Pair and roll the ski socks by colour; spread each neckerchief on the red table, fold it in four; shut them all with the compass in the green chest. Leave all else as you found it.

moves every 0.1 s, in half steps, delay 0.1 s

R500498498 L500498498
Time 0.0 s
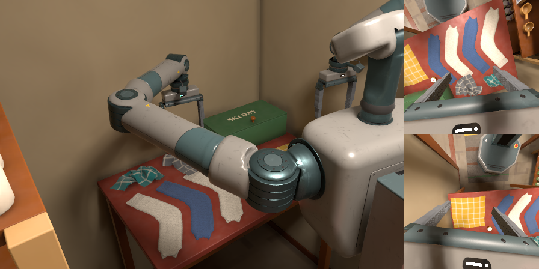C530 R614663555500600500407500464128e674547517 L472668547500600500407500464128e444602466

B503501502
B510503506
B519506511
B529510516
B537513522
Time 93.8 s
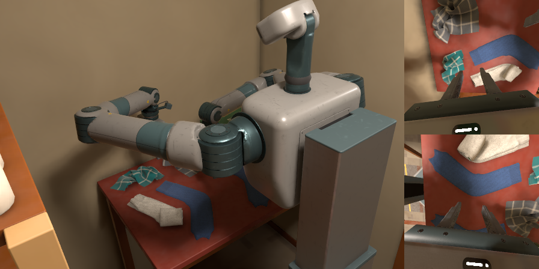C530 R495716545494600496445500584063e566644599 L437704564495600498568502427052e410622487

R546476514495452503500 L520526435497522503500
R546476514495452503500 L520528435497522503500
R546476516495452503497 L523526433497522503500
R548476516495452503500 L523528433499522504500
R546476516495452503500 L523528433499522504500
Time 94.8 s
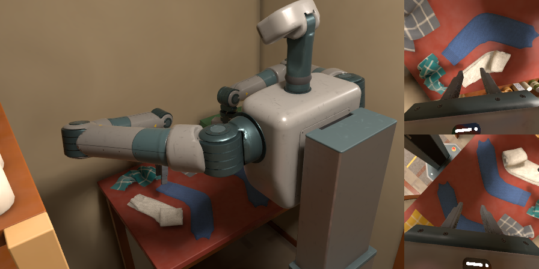C530 R513707552495599486405499530054e588635606 L445716538488599498541503409052e404626473

R538478512496460501497e532478505 L520526437499520504500
R536482512496462499500 L520526437499520504500
R535484510496466499500 L519526439499520504500
R530484511496468499500 L519524443499520504500
R527484508496472499500 L518524445499518504500
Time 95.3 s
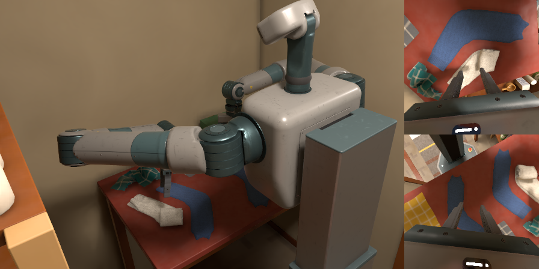C530 R521703555499598481400500503051e596631607 L448722525485599500527504404052e402629467

R525486507498474500500 L518522447499518504500
R521488507498480500500 L515520448499516504500
R516492503498486500500 L514518452499516504500
L516518456500514502500
L515518458500514502500
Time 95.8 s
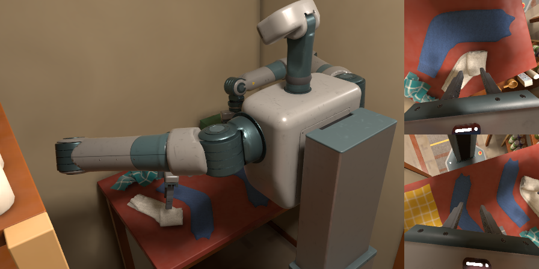C530 R525700557502598479401500486051e600629608 L451727515482598502515505401052e401633463

L512516462502512502500
L511512468502512502500
L510510472500510502500
L508506481
L504502489
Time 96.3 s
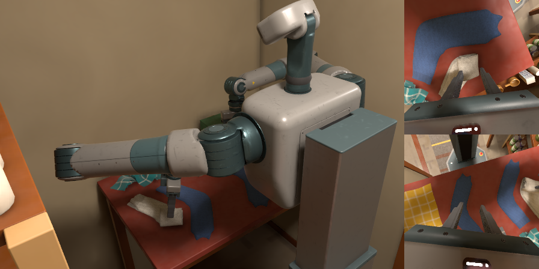C530 R526700557503598479401500485051e600629608 L454730507481598504505505400052e401636459

Le501496504
hold
hold
hold
L502510498502500500500
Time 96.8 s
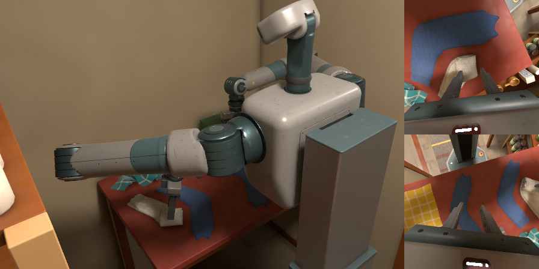C530 R526700557503598479401500485051e600629608 L454731506481598504504505400052e401636459

L502520498504500501500
L503532497506502501500
L503538497508502502500
L505540497508502500500
L505540497508502500500
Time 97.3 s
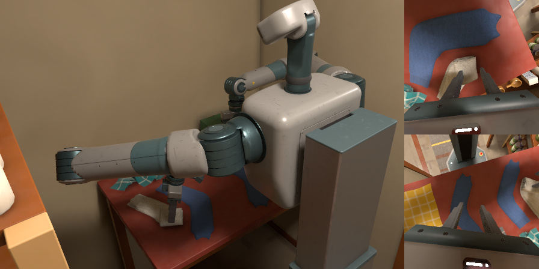C530 R526700557503598479401500485051e600629608 L454734506480598506504507400052e401640458

L505536497
L503530497506500501500
hold
L502508498502500500500
hold
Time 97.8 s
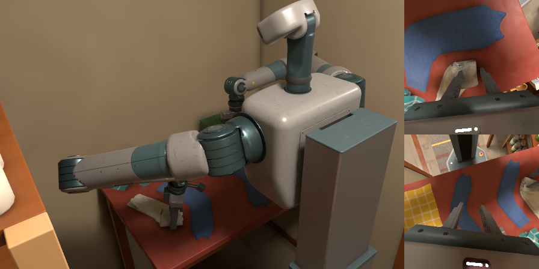C530 R526700557503598479401500485051e600629608 L455742506480597511503512401052e402645456

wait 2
L502500502500500500496
L501500506500500500492
L502500509
L502500511498500500495
L502500511
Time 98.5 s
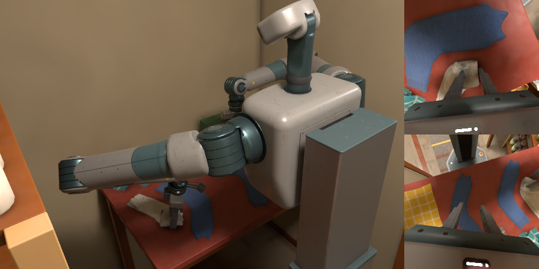C530 R526700557503598479401500485051e600629608 L455742507480597512503512401044e402645456

L500502508498500500495e502492517
L501502506498500500500
L501502506496500499494
L501500506
L501502506496500499495
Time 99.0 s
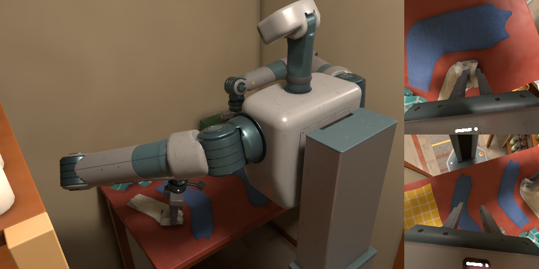C530 R526700557503598479401500485051e600629608 L455742509480597511503512401028e402644459

L501502506
L501502504496500501495
L501502506
L501502504496500501491
L499502504
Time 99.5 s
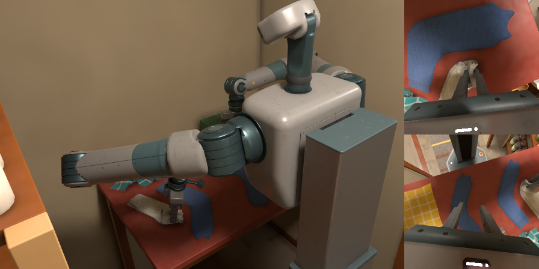C530 R526700557503598479401500485051e600629608 L455742510480598509503510400019e403644461

L500502502496498499495
L500502502496498499495
hold
hold
hold
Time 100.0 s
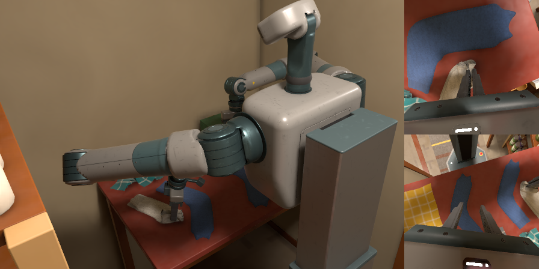C530 R526700557503598479401500485051e600629608 L455742511480598507504508400007e403643463

L498498502494496499500
L497490503490492498500
L496482507486486497500
L498476510484484497500
L498472510482482496500
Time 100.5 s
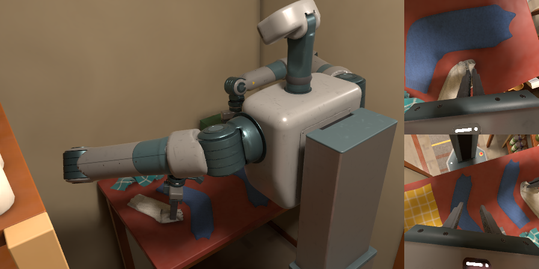C530 R526700557503598479401500485051e600629608 L454741511481598502507503400006e403642465

L498472510481482494500
L496472511479480493500
L496472511479480491500
L496476511479478491500
L496478511479476491500
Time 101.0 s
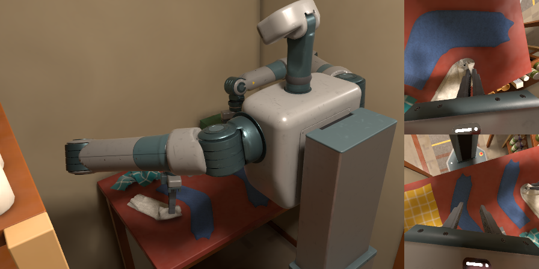C530 R526700557503598479401500485051e600629608 L453736513486598488519491402006e404638470

L493482513480474489500
L493484515480472489500
L488488516480470488500
L488490516481468486500
L486490517481464484500
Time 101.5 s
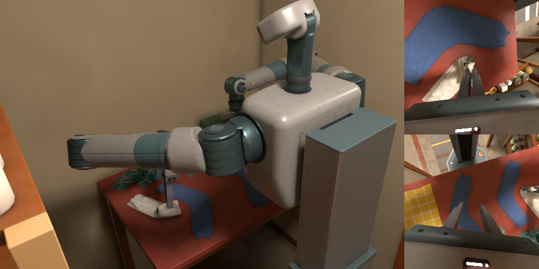C530 R526700557503598479401500485051e600629608 L452732517498596470536473411006e405636474

L486490519481464484500
L485492521483462484500
L486494519483464482500
L486494519485466483500
L486496517484468480500
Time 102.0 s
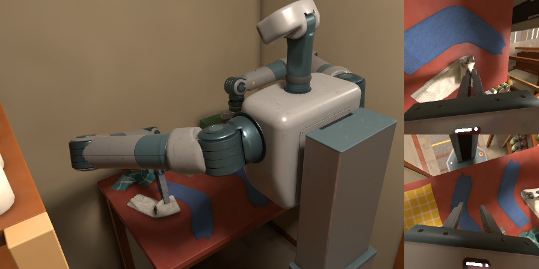C530 R526700557503598479401500485051e600629608 L449731521518590460553457427006e406639474

L484498515484470480500
L484502515484472480500
L485506511484472478500
L483510511484474478490
L481512510487474477500
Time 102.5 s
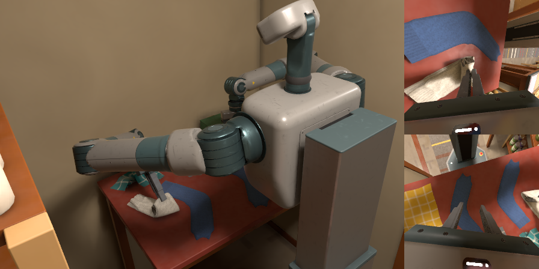C530 R526700557503598479401500485051e600629608 L445731525540581456559441445006e408643476

L482514508487476477500
L484514509486478479500
L486514507488480479500
L487512505490482481500
L489510502493486484500
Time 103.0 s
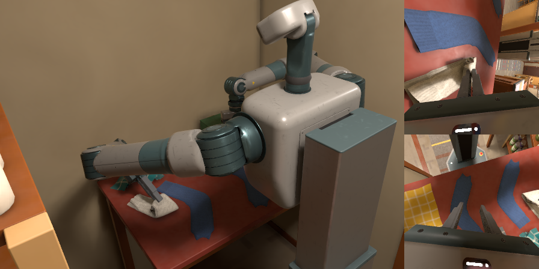C530 R526700557503598479401500485051e600629608 L441734527560568457556426462006e412651479

L494506501
L498502500499496496500
hold
hold
hold
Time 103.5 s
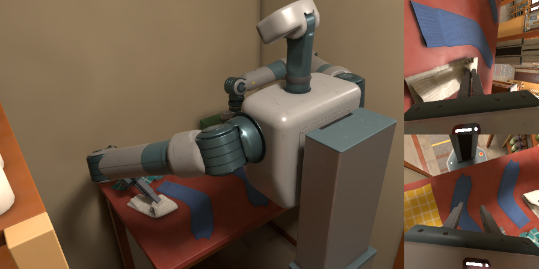C530 R526700557503598479401500485051e600629608 L440735528567562460553422468006e414655481

hold
hold
L500498498
hold
L500498498498500500500
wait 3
L501498496
hold
hold
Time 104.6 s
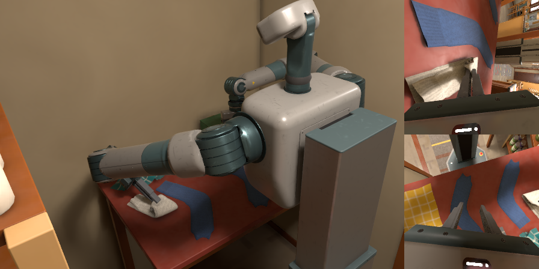C530 R526700557503598479401500485051e600629608 L439735527567561459553421468006e415655481

hold
hold
L502498498
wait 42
L502498498500500500510
L500498498500500500508
hold
hold
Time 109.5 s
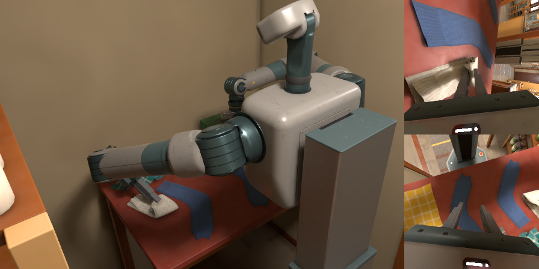C530 R526700557503598479401500485051e600629608 L439735527568561459553421468014e415655481

hold
hold
L502498498
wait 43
L502498498500500502511
L500498498
L498496502
L491496504502500502500
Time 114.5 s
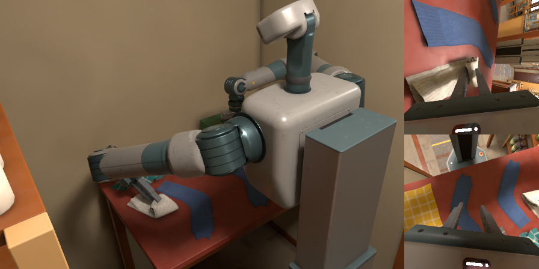C530 R526700557503598479401500485051e600629608 L439736528567562459553421468025e415655481

L484492509505500505504
L474490515506500510500
L470486518509500514500
L472484516511500517500
L479480512512500519507
